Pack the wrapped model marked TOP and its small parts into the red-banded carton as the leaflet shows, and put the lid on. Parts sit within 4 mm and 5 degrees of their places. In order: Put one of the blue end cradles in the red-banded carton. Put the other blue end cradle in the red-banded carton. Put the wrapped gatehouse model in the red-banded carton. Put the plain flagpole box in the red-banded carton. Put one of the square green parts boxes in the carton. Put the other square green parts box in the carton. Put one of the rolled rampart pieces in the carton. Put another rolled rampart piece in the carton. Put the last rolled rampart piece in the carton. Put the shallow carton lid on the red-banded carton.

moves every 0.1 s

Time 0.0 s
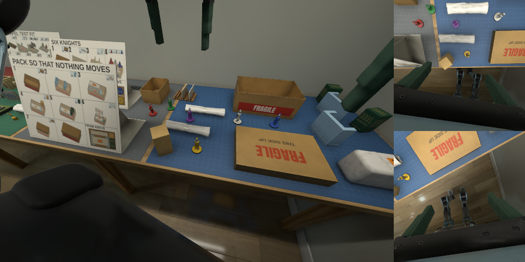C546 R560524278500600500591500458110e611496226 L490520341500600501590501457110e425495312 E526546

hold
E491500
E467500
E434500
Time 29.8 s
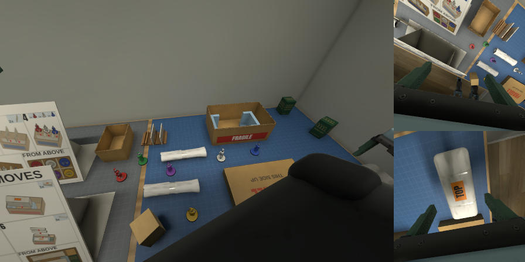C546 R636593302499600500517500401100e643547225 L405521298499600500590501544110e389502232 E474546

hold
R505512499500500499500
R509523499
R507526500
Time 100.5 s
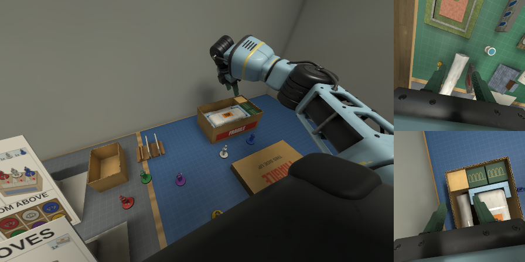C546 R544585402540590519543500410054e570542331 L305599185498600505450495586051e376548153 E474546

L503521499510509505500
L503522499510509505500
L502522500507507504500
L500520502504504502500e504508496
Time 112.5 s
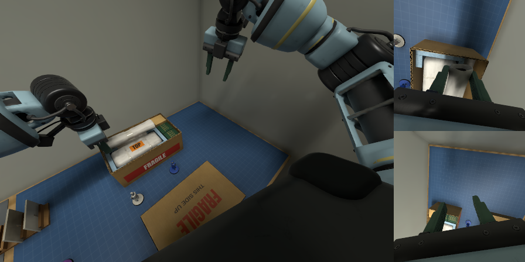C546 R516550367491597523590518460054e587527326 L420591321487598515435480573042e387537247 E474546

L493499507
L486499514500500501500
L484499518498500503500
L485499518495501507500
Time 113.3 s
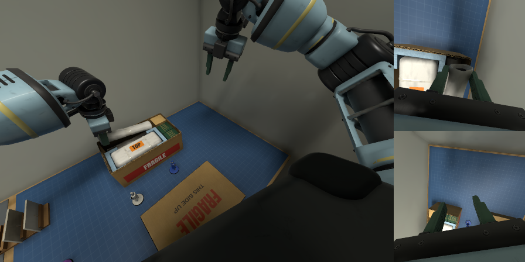C546 R516550367491597523590518460054e586527326 L412593330471596501438480576042e398536258 E474546

L500513501
L501513499500500501500
hold
L500502500
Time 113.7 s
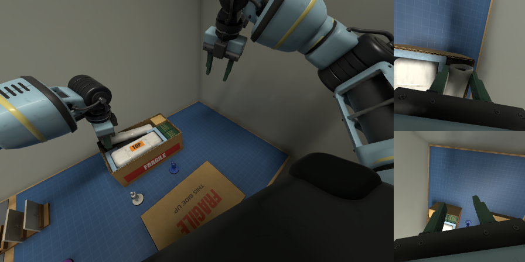C546 R516550367491597523590518460054e587527326 L413596330470595501439480576042e399538259 E474546

L500501500499500500500
hold
L500500500499500501512
hold
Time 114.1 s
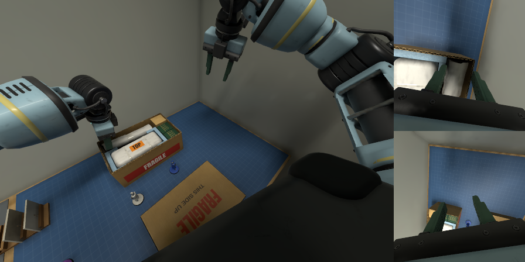C546 R516550367491597523590518460054e587527326 L413597330469595500439480576054e400538259 E474546

hold
L500500500500500500500
L500498500
L500488500
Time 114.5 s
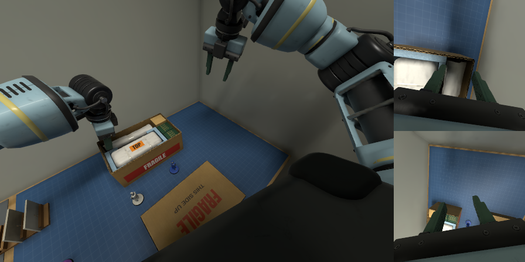C546 R516550367491597523590518460054e587527326 L413596330469595500439480576054e400538260 E474546

L500477500
L500473500
L500477500
L500487500
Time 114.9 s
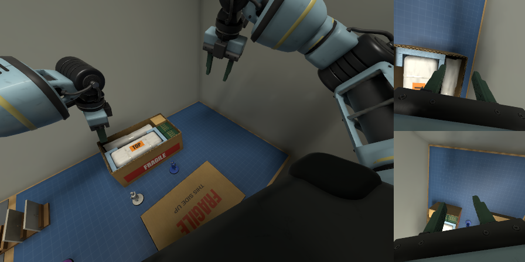C546 R516550367491597523590518460054e587527326 L413586330469595500439480576054e400533259 E474546

L500496500
hold
hold
hold
B494500504
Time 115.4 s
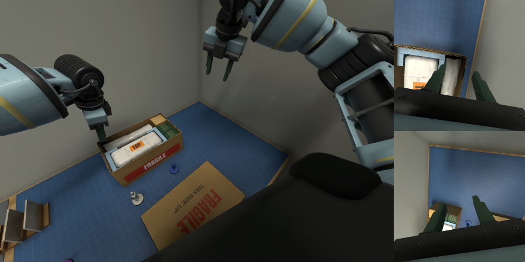C546 R516550367491597523590518460054e587527326 L413585330469595500439480576054e400532259 E474546

B483498511
B470496518
B459494524
B450492530
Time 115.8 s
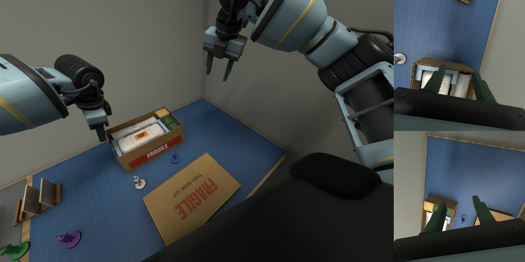C546 R516550367492597523590517460054e587527328 L413585330469595500439480576054e400533263 E474546

B444491535
B440490538
B438490538
B438490538
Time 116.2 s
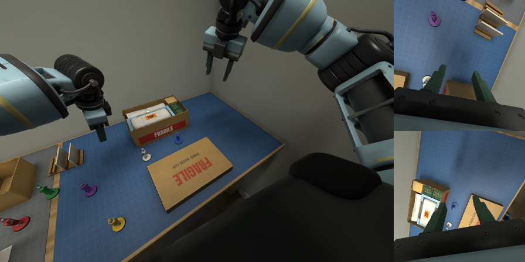C546 R516550367492597523590517460054e587527328 L413585330469595500439480576054e399533264 E474546

B441490536
B447491533
B454493529
B463495523
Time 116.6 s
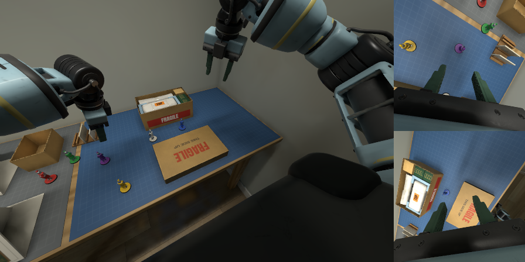C546 R516550367491597523590518460054e586527328 L413585330469595500439480576054e399533262 E474546

B474496516
B486498509
hold
hold
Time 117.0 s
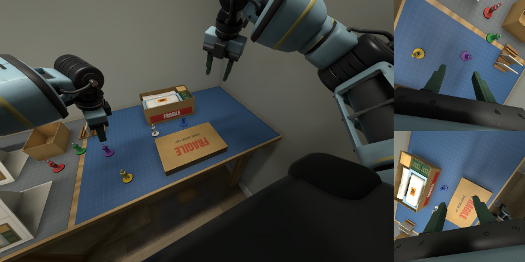C546 R516550367491597523590518460054e586527326 L413585330469595500439480576054e400533259 E474546

hold
hold
hold
hold
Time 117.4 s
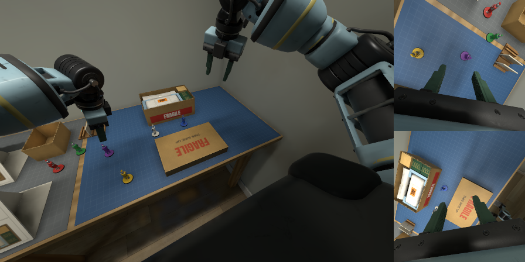C546 R516550367491597523590518460054e586527327 L413585330469595500439480576054e400533259 E474546

hold
R501504500499509502500 L504502500503491499500
R503509499497519504503 L509503499506481497503
R504513499495527506500 L514504498507473496500
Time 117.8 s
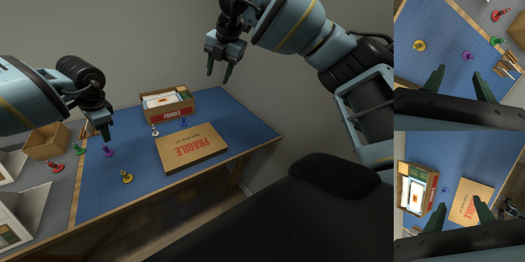C546 R517553367492597522579520442057e587528326 L415586330472596500425478562057e400533259 E474546

R504515500495534508500 L517505498509467496500
R505516500495537508500 L518506499509465495500
R505516499494537507500 L518506499509464494500
R505516499494537507500 L519506498508463495500
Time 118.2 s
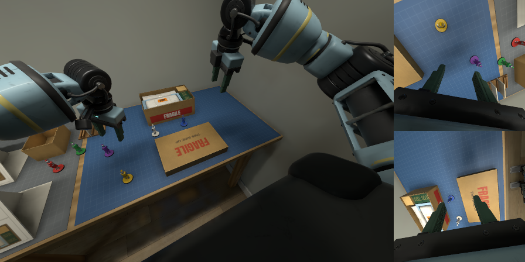C546 R519560367492598518534519408057e590532326 L423588329479598501403479510057e401536260 E474546

R505516499494537506503 L518506498507463495504
R505516499494537506500e507505498 L518505498506463495500
R505516499495537506500e507505498 L518505498506463495500
R505516499495538505500e506505498 L519506498505463494500
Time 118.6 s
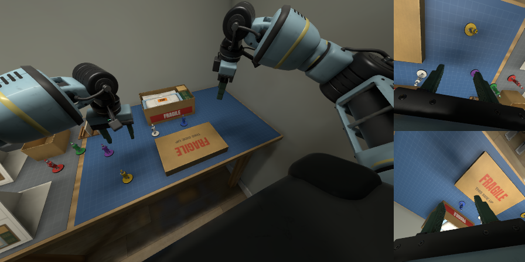C546 R521567366492599514476512404060e592534326 L432591328486599502412489454061e401538261 E474546

R504516499494537505500 L518505499504463494503
R504517499494537505500 L518506499504463495500
R506518499494538504503 L518507498503462495500
R506516499495538503500 L518505498502462494500
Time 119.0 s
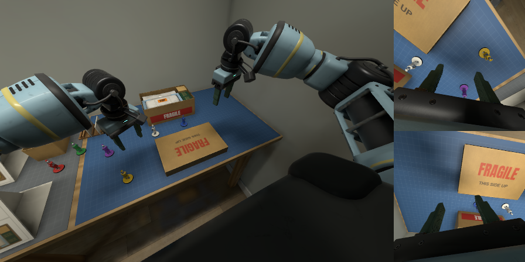C546 R524575366492599509427500432063e594538325 L440594328494600502451499413064e402542261 E474546

R505515499495537503500 L517505498502463494503
R504516499495537503500 L518505498501463494500
R504516499495538503503 L518505498500463494500
R505517499494538502500e505504498 L518505499499463494500
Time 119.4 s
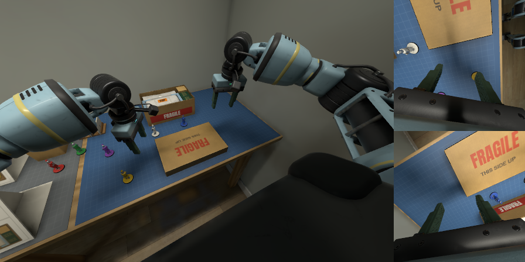C546 R525582366492600506402493484066e596542325 L448596327502600503506503400067e403545262 E474546

R505516499494537502500 L517505499498465494503
R505515499495537501500 L514504498498472496500e502502501
R505516499495538501500 L509502499499480497500
R505517499495538501500 L505502500500489498500
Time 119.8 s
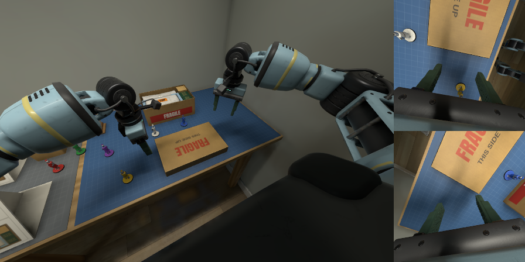C546 R528589365492600501409492541066e597543324 L453597327507600504543500410070e404546263 E474546

R505516499494538500503
R505515499495537500500
R505515499495535499500
R504512499496528499500
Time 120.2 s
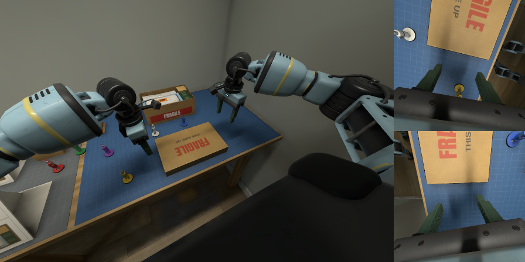C546 R530596365493600497444498583069e598546324 L453598327507600504544500410070e404546263 E474546

R502509500497521500500
R501505500499511500500e502498499
hold
R500499500500500500500
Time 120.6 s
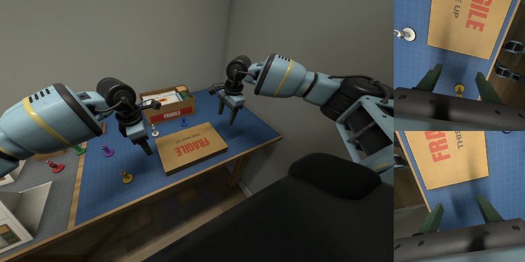C546 R530598365493600497456500590069e599546323 L453598327507600504544500410070e404546263 E474546

hold
hold
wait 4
R499512499 L501511501
R497524498 L502523503
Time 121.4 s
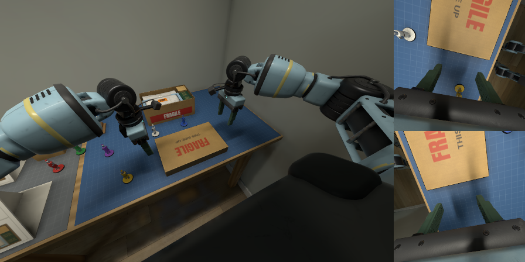C546 R530599365492600497456500590069e599547323 L453599327507600504544500410070e404547263 E474546

R497532497 L503532504
R496534497500501500500 L503534503
R497532498 L503532502
R497527498 L502527502
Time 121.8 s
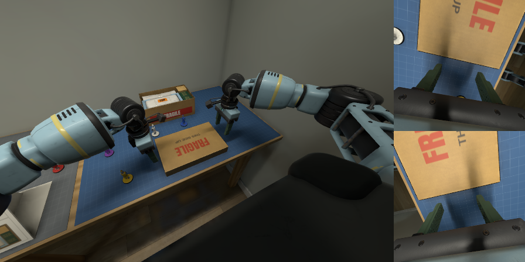C546 R529614363493600496457500590069e598553323 L455614328507600503544500410070e407555263 E474546

R496522498 L503521503500500500500
R496517498 L504516502
R493509497 L507510503
R491503496 L509503504
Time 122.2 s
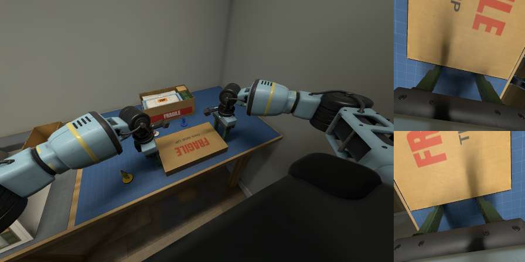C546 R527621362493600497457500590069e596556324 L456621329507600503544500410070e410559264 E474546

R489500495 L511499505
R486499493 L514499505
R486499493 L515498505
hold
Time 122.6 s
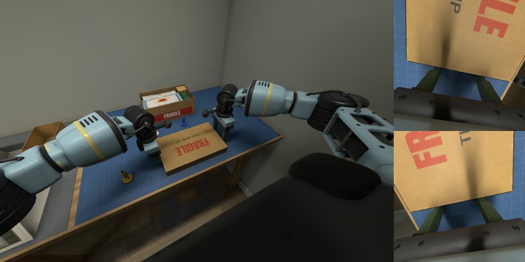C546 R526622362496600498456500590069e595556324 L456622330504600502543500410070e412558266 E474546

hold
hold
R487488494 L514487503
R487478494 L514477503
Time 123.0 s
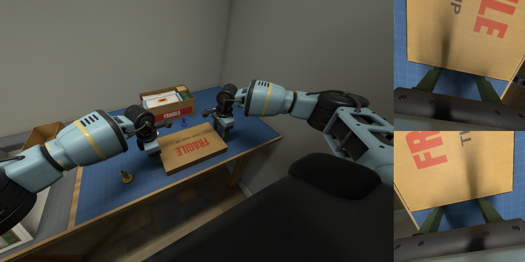C546 R526620362496600498456500590069e595555324 L457620330503600501543500410070e412558266 E474546

R487471494 L513470504
R487468494e499487502 L513467504
R487466494e497485503 L514465504
R487467494 L514466503
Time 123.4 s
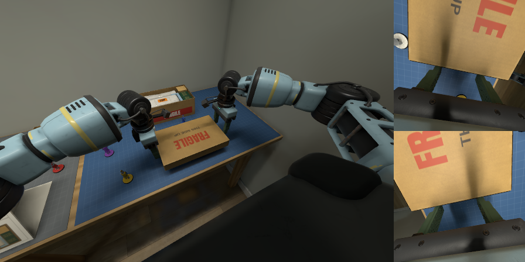C546 R526607362497600498456500590069e596550325 L456607331503600502543500410070e411551266 E474546

R487467495 L513466504
R486466496 L512465506
R485466497 L511465508502500495500
R484465498498502505500 L509465509
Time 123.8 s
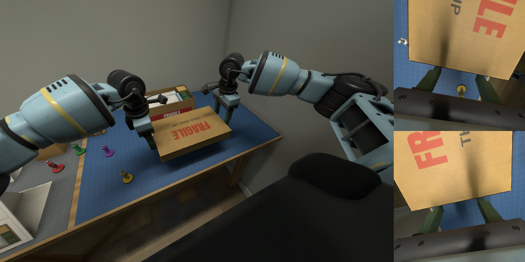C546 R526593363497600498457500590069e595545325 L456593332503600501542500409070e412544267 E474546

R484470498 L509469509502500496500
R484478498498501504500 L510477509
R486487497 L512487507
L513494504502499495500
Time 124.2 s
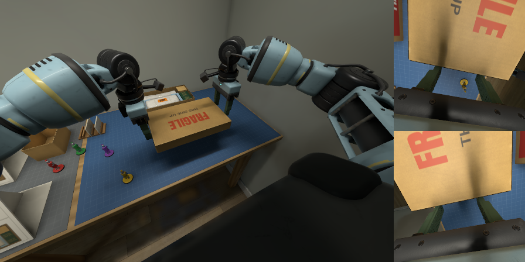C546 R524584364497600498458500591069e592541326 L454584334503600501541500409070e414539268 E474546

hold
hold
B501500500
B506500500
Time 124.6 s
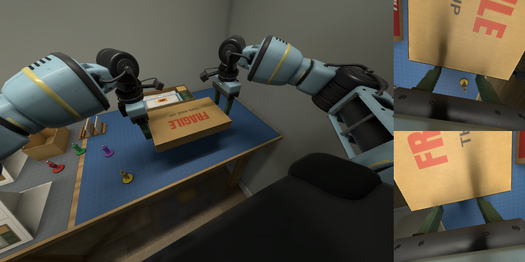C546 R524584364497600498458500591069e592541326 L454584334503600501541500409070e414539268 E474546

B516500500
B528500500
B540500500
B549500500
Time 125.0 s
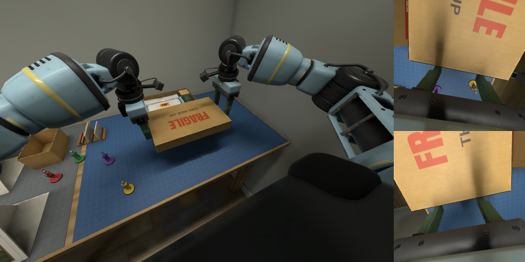C546 R524584364497600498458500591069e593541324 L454584334503600501541500409070e415539266 E474546

B555500500
R487499495 B560500500
B563500500
B563501500
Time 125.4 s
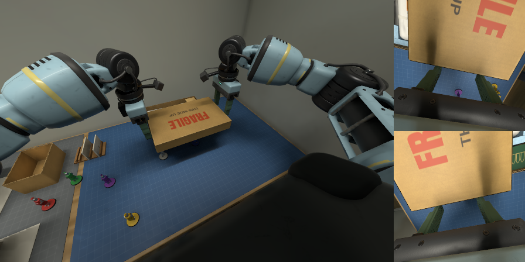C546 R524584364497600498458500591069e594541323 L454584334503600501541500409070e415539265 E474546

B561501500
B558500500
B553500500
B545500500
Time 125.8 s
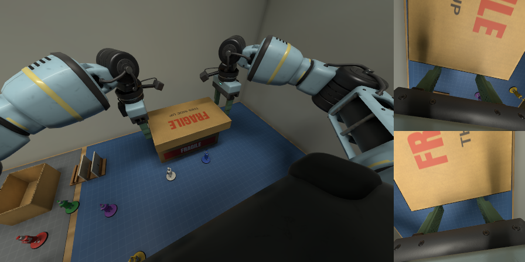C546 R524584364497600498458501591069e593541323 L454584334503600501541499409070e415539265 E474546

B535500500
B525500500
B514500500
hold
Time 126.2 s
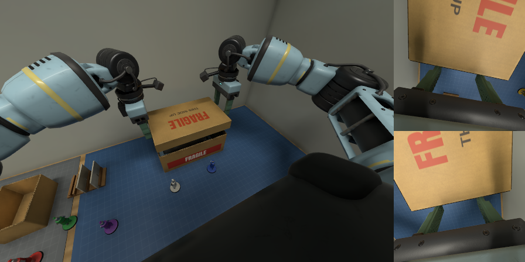C546 R524584364497600498458501591069e592541325 L454584334503600501541499409070e414539267 E474546

hold
hold
hold
hold
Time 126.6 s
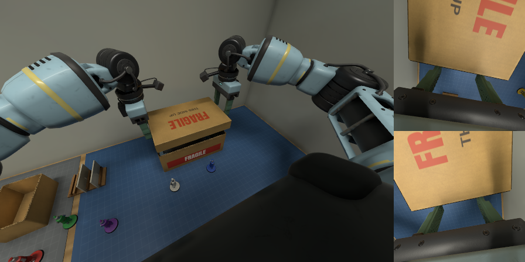C546 R524584364497600498458501591069e592541326 L454584334503600501541500409070e414539268 E474546

hold
L514498503
hold
hold
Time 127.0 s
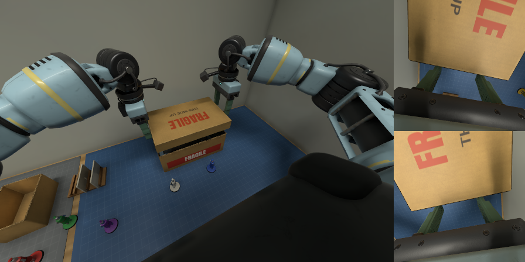C546 R524584364497600498458501591069e592541326 L454584334503600501541500409070e414539268 E474546

R486500495497501502500 L509503503501499493500
R485500495497501499500 L505509503500499491500
R484500496497501497500 L502511503499499491500
R486501497496501497500 L502511502499499492500
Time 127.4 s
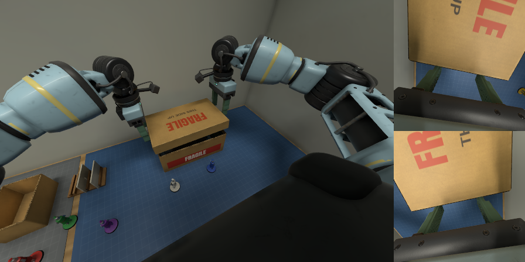C546 R522584364504600495458506591069e588541328 L452588334509600498541494409070e412542267 E474546

R491507498 L504512502500499494500
R495511498499500501500 L505512501
R497509496 L507507499
R497503494 L507502498501499498500
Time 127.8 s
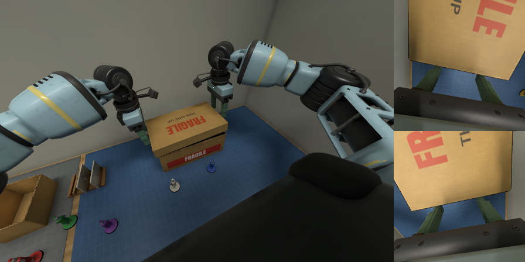C546 R522588364506600494458508591069e585542328 L451593333512599497541493409070e411545266 E474546

R497500494 L507499498
R497500494 L508499498
R497501495501500503500 L508501499503499499500
R496502496503500504500 L507502499505499499500
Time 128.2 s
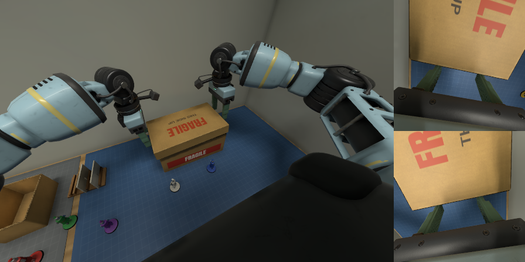C546 R523589362505600496458505591069e588542328 L452594332510599500541495409070e409545266 E474546

R497502496504500504500 L507503499505499499500
R497503497504500503500 L506503500504499500500
R499502499 L507501502
R501502502 L507499504501499499500
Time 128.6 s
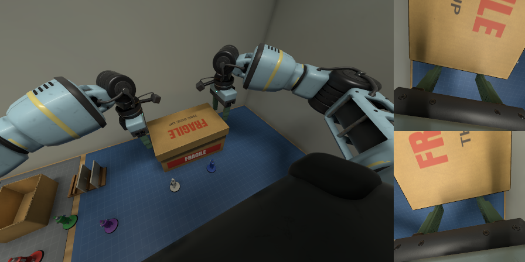C546 R524590363503600501458500591069e591543327 L453595332509600504541500409070e408546265 E474546

R501503503499500502500 L506499504501499499500
R501504502499500503500 L505499503500499500500
R501505501499501503500 L505499503499499501500
R501507500498501503500 L505499502499500502500
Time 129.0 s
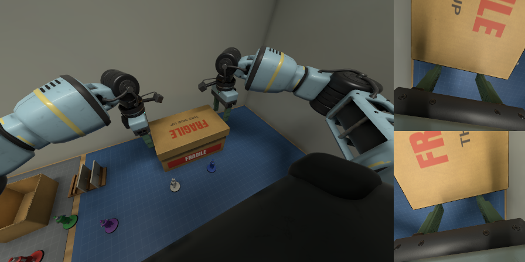C546 R525592364500600500458500591069e592544326 L454595333506600502541500409070e410546266 E474546

R500508500498500504500 L505499502500500502500
R500508500499500504500 L505500501500499501500
R499510499499500503500 L504503501500499501500
R498512499 L503508500
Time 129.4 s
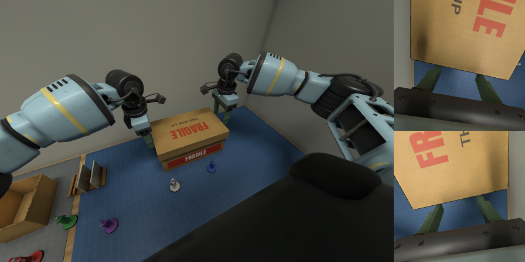C546 R525596364496600498458500591069e594546326 L454596333502600501541500409070e412545267 E474546

R498515499 L502513500
R497515499 L502514500500499499500
R498509499 L502509501
hold
